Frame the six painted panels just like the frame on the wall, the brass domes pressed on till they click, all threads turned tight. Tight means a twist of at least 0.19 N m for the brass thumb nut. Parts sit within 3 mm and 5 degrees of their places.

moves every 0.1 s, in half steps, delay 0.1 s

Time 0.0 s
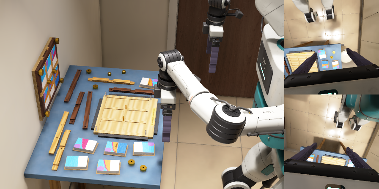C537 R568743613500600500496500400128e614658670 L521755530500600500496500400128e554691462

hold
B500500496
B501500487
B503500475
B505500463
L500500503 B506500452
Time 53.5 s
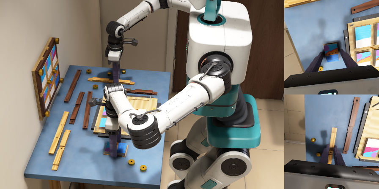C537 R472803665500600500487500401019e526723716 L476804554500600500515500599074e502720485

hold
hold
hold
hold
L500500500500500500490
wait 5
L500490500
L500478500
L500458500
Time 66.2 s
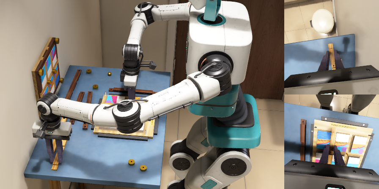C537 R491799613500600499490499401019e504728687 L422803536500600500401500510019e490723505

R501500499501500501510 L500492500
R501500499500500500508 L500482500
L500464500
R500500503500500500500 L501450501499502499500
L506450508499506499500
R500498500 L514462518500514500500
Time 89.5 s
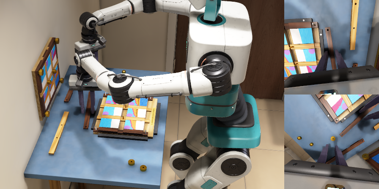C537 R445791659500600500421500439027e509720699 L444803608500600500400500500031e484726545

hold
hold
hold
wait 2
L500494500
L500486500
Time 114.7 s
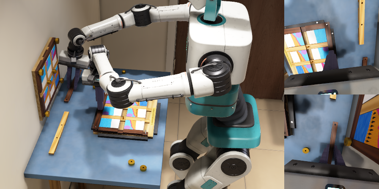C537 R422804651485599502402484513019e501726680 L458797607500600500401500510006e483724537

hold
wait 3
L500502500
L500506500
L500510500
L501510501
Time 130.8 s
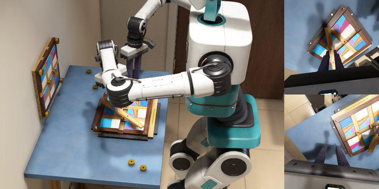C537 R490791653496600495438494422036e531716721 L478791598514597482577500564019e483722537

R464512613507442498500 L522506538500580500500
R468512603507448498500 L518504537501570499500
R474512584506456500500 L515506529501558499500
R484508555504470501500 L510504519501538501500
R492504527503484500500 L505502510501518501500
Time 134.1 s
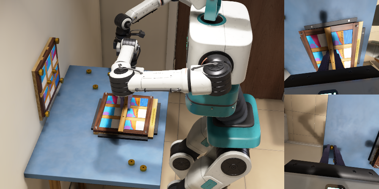C537 R480804685500600500489500401017e540717726 L484797609494597478599504490019e484722549

hold
L500510500
L503510500
L504510501500500494500
L504510501499500492500
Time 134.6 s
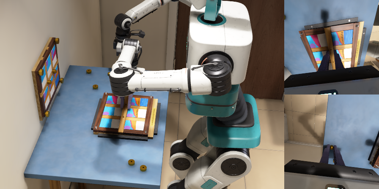C537 R480804685500600500489500401017e540717726 L484797609492597478599506490019e484722550

L504510501499500489500
L503510500
hold
L500510500
hold
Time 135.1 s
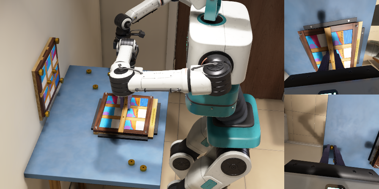C537 R480804685500600500489500401017e540717726 L484797609497597477599501490019e484722550

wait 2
L500506500
L500502500
L500502500500500494500
L501502501499500492500
L501506501498500493500
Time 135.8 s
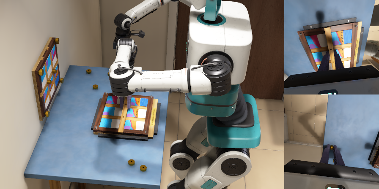C537 R480804685500600500489500401017e540717726 L484797609500597477599498490019e484722550

L503508500500500494500
hold
L500506500
L496502502500500500500
L493500502
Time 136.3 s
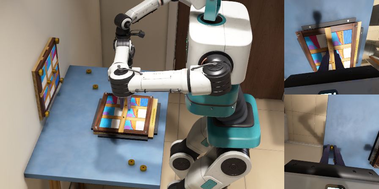C537 R480804685500600500489500401017e540717726 L484799609503597477599494490019e485723550

L494500500502500504500
L494500500502500510500
L494500500501500511500
L497500500501500508500
hold
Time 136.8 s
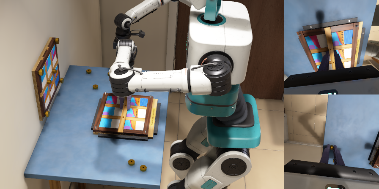C537 R480804685500600500489500401017e540717726 L484799609498597477599499490019e485723550

L500500500500500500500
hold
hold
hold
L500500500500500500510
L500500500500500500508
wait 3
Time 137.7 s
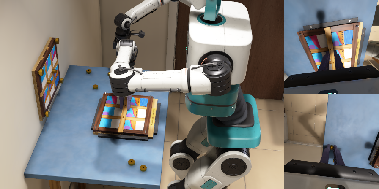C537 R480804685500600500489500401017e540717726 L484799609498597477599500490019e484723550

hold
L501500499
L500498497503500500500
L500496494508500499500
L501494490513500498500
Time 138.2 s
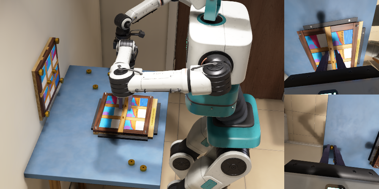C537 R480805685500600500489500401017e540717726 L484798609498598479599500490027e484722549

L499496489515500498500
L498498487517500499500
L499498486517500499500
L501498487515500498500
L499500489513500498473
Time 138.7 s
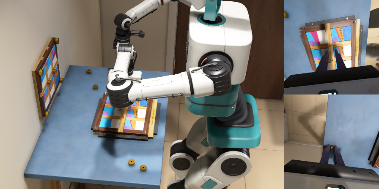C537 R480804685500600500489500401017e540717726 L483797605499600494599500490027e483723536

L498500493508500499500
L500500497504500498500
hold
L500500500500500500500
hold
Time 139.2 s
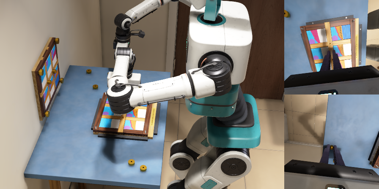C537 R480805685500600500489500401017e540717726 L483797604500600500599500490000e484724529

L500504500
L500508500
L500512500
L500512500
L500510500
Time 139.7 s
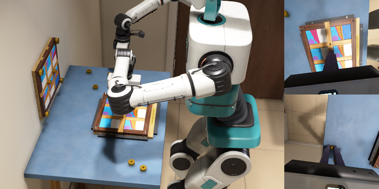C537 R480804685500600500489500401017e540717726 L483799604500600500599500490000e484725529

L500504500
hold
hold
R500494500 L500494500
R500482500 L500484500
R500462500 L500466500
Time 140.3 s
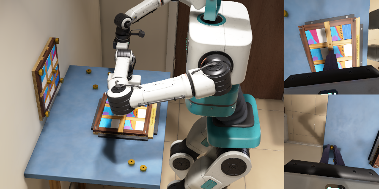C537 R480804685500600500489500401017e540717726 L483799604500600500599500490000e484725529

R501446499 L501456496500498500540
R501446493 L503464481500486500540
R500458484500500500500 L505480459500470500540
R502474462 L508492427500448500540
R505490437 L513498404500428500540
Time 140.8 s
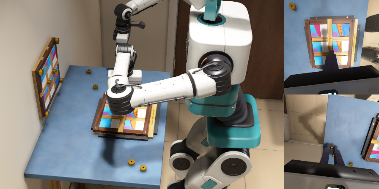C537 R480791682500600500489500401017e541714726 L484791597499600500600501506006e484721524

R505498419 L516502389500418497525
R506500409 L515502383500414497500
R507500405e442504462 L514502382499412499500
R507500402e439500457 L515506383497412500500
R505500403 L515510383499412499500
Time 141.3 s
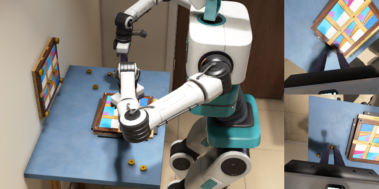C537 R481791659500600500489500401017e528715719 L488791566500600501564500576042e495722494

R507502405 L515512383499414499500
R507504405 L515512393499422499500
R507506405 L512512411499434499500
R507510405 L506508442497456500500
R506510406 L502504470499478501500
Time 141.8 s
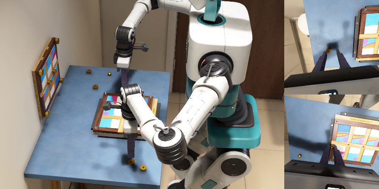C537 R483792632500600500489500401017e512717703 L491794538500600500497500600042e520719470

R505510419 L502502489500492500500
R506508433
R503506457
R502502480
R501500493
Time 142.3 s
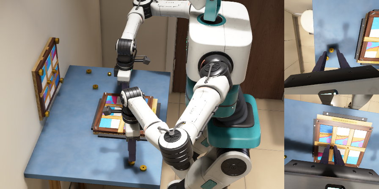C537 R484794614500600500489500401017e502720687 L492794535500600500491500600042e524718468

hold
hold
R499500501
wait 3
R500506500
R500512500
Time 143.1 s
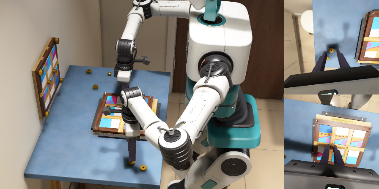C537 R484794613500600500489500401017e502721686 L492794535500600500491500600042e523718468

R500512500
R500508500
R499504499
hold
hold
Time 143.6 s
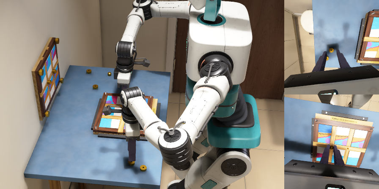C537 R484796613500600500489500401017e502722686 L492794536500600500491500600042e523718468

R501500499
R501502501
hold
R500504503
R500508500
R500508500
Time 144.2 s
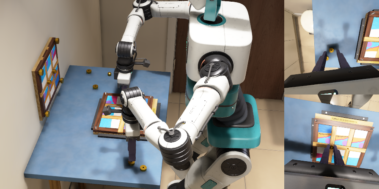C537 R484797613500600500489500401017e502722686 L492794535500600500491500600042e523718468

R500504500
R500502500
hold
hold
R500500500500500500510
R500500500500500500508
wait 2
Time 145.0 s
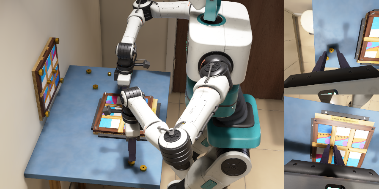C537 R484798613500600500489500401017e502723686 L492794536500600500491500600042e523718468

hold
hold
hold
R500496500
R500492500
R500486500
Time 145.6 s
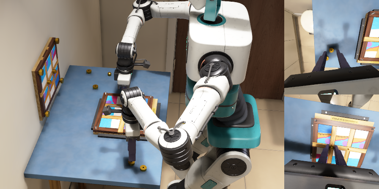C537 R484797613500600500489500401025e502722686 L492794536500600500491500600042e523718468

R500486500500500500476
R500488500
R500492500
hold
hold
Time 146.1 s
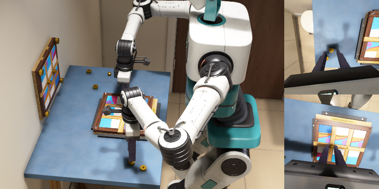C537 R484795613500600500489500401012e502721686 L492794536500600500491500600042e523718468

hold
hold
R500504500
R500510500
R500514500
R500516500
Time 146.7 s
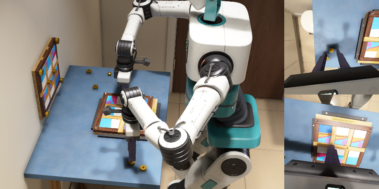C537 R484796613500600500489500401000e502721686 L492794536500600500491500600042e523718468

R500522500
R501526501
R501528501
hold
R501530501 L497500500
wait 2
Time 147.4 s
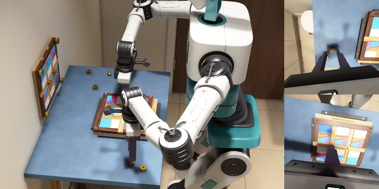C537 R484796613499600500489500401000e502722686 L492794536500600500491500600042e523718468

R501522501 L497508500
R501514501 L497518500
R501494501 L497528500
R499476504500500500536 L499534499
R495470514 L501532499e496504504
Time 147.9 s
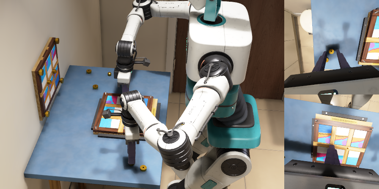C537 R484795613500600500489500401000e502721686 L492799535500600500491500600042e523719468

R491478532 L500526500e493498505
R482490556 L497518500e497504503
R475498579 L499510499500500500471e500508503
R470500591 Le499500501
R468500597
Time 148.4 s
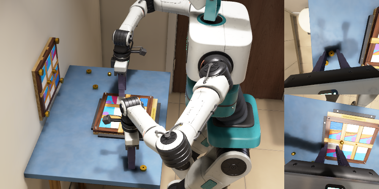C537 R480791628500600500489500401036e507718696 L491804535500600500492500600042e522721469

R468500600
R468502600
R469504598
R469506598
R469510598
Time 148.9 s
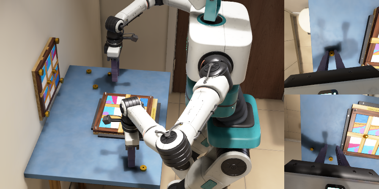C537 R471791656500600500489500401036e519716712 L491804535500600500492500600022e522720469

R469512595e527490524
R471512587e524494518
R475510574e519500514
R486510549
R493504523
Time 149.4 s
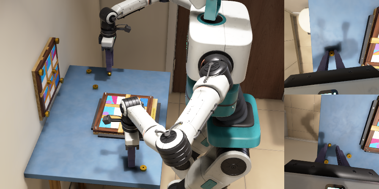C537 R464794679500600500489500401036e527715718 L491804535500600500492500600022e522720469

R496500507 L500500500
hold
R500500500
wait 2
R500508500
R499518499
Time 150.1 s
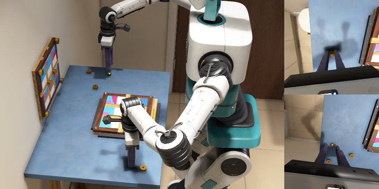C537 R463794681500600500489500401036e527715719 L492804535500600500492500600022e522720469

R500528497
R501534499
R500534500
R499528499
R499518499
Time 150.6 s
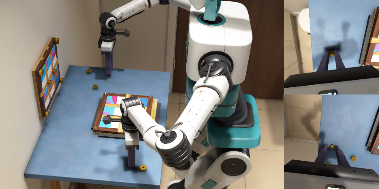C537 R463802681500600500489500401036e527718718 L492804535500600500492500600022e522720469

R500510500
hold
hold
R500500500500500500472
hold
hold
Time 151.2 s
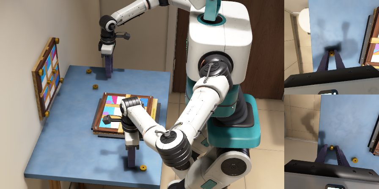C537 R463805680500600500489500401036e526720717 L491804535500600500492500600022e522720469

hold
hold
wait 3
R500492500
R500480500
R500460500
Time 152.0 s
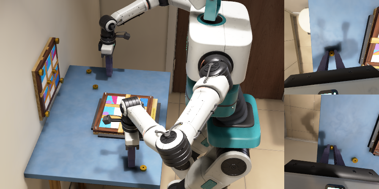C537 R463804680500600500489500401017e526719717 L492804535500600500492500600022e522720469

R499444499
R502446491
R504458480
R511478454
R516492431
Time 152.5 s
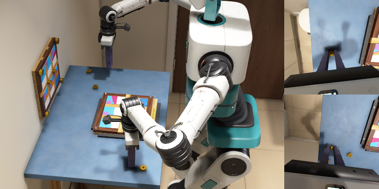C537 R463792678500600500489500401017e527715718 L492804535500600500492500600022e522720469

R519500412
R521500404
R522500402e459502461
R522500402e458498457
R524500401
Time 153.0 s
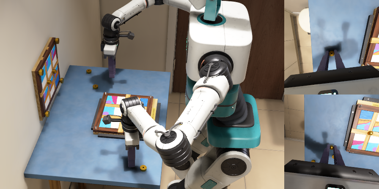C537 R469791655500600501489501401017e518716711 L491804535500600500492500600022e522720469

R524502401
R522500402
R522500402
R522502402
R522506402
